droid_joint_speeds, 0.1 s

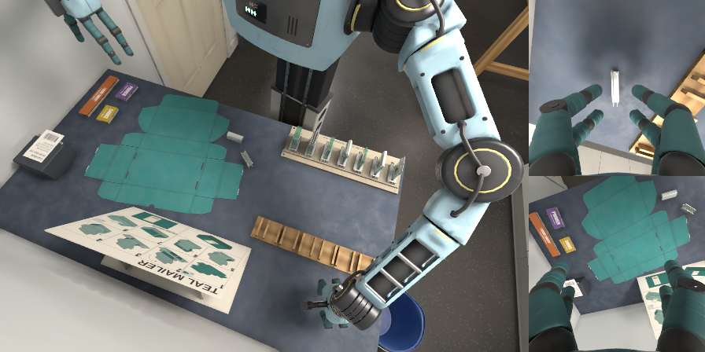R joints 90 94 -76 133 99 -100 -50, 330 -340 411, 0 0 -100, 0 100 0, 112, tips 19 -66 131, 19 66 131, -19 66 131, -19 -66 131. L joints 64 57 -106 65 -87 50 -132, 460 441 72, 0 0 -100, -78 -63 0, 35, tips 19 25 131, 19 -25 131, -19 -26 131, -19 25 131. Torso joints 880. Base. Camera 560 286 830, -36 -24 -90, -58 81 2

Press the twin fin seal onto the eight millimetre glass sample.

[-0.01, -0.03, -0.01, -0.03, -0.01, 0.00, 0.00, 0.00, 0.000, 0.000, 0.000, 0.000, 0.000, 0.000, 0.000, 0.000, 0.000, 0.000, 0.000, 0.000, -0.01, -0.03, 0.01, -0.05, 0.02, 0.01, -0.02, 0.69, 0.000, 0.000, 0.000, 0.000, 0.000, 0.000, 0.000, 0.000, 0.000, 0.000, 0.000, 0.000, 0.000, 0.000, 0.000, 0.00]
